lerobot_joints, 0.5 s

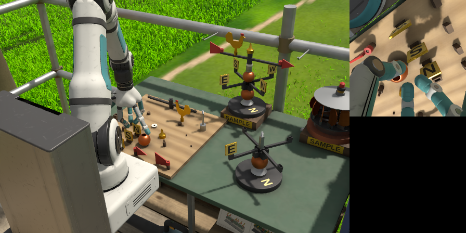R joints -32 25 118 -1 37 31, 455 244 117, 0 -1 -100, 100 3 0, 20, tips 0 -18 147, 113 -37 129, 11 14 146, -11 14 147, -108 -35 133. Torso joints 652. Base. Camera -421 -590 901, 68 49 -54, 56 -83 -5
{"j1.pos": -32.1, "j2.pos": 25.3, "j3.pos": 118.0, "j4.pos": -0.9, "j5.pos": 36.6, "j6.pos": 31.3, "grip.pos": 12, "thumb_x.pos": 0.0, "thumb_y.pos": -17.8, "thumb_z.pos": 146.8, "index_x.pos": 112.7, "index_y.pos": -36.6, "index_z.pos": 129.1, "middle_x.pos": 10.6, "middle_y.pos": 14.2, "middle_z.pos": 146.4, "ring_x.pos": -10.6, "ring_y.pos": 14.4, "ring_z.pos": 146.6, "little_x.pos": -108.3, "little_y.pos": -35.1, "little_z.pos": 133.3, "t1.pos": 652.0, "forward.pos": 0.0, "left.pos": 0.0, "turn_left.pos": 0.0}

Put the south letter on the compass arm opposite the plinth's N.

{"j1.pos": -33.8, "j2.pos": 29.0, "j3.pos": 115.9, "j4.pos": -0.1, "j5.pos": 35.0, "j6.pos": 34.8, "grip.pos": 12, "thumb_x.pos": 0.0, "thumb_y.pos": -17.8, "thumb_z.pos": 146.8, "index_x.pos": 112.5, "index_y.pos": -36.6, "index_z.pos": 129.1, "middle_x.pos": 10.1, "middle_y.pos": 14.4, "middle_z.pos": 146.7, "ring_x.pos": -10.5, "ring_y.pos": 14.3, "ring_z.pos": 146.6, "little_x.pos": -112.7, "little_y.pos": -36.6, "little_z.pos": 128.7, "t1.pos": 652.0, "forward.pos": -0.1, "left.pos": 0.1, "turn_left.pos": 0.0}
